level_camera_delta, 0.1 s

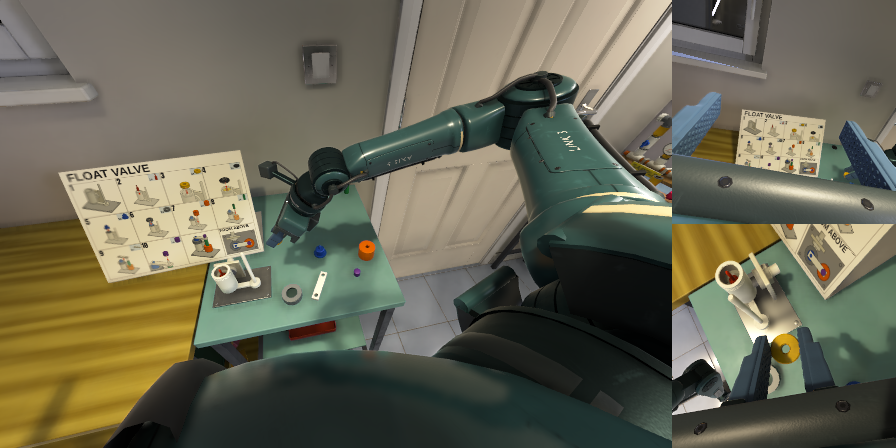R -133 382 341, -58 81 6, 11 0 99, 26. L -435 -27 -39, -13 7 99, 99 1 13, 110. Base. Head -30 45. Camera 538, 0 71 70, 100 0 0

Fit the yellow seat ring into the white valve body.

R455480482500500500494 L500500500 B500500500 E501500
